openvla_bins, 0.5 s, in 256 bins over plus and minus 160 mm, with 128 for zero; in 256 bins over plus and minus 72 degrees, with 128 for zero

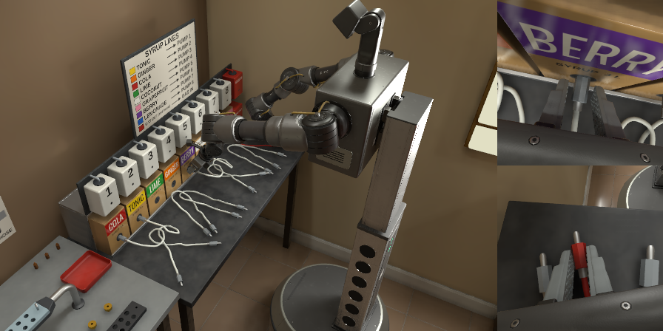R 190 -97 2187, 59 69 42, -15 61 -78, 17. L -243 14 1961, -52 47 72, 47 -55 70, 29. Camera 1295, 1 -78 -62

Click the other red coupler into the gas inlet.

139 93 127 128 125 126 0 174 110 95 127 114 114 67
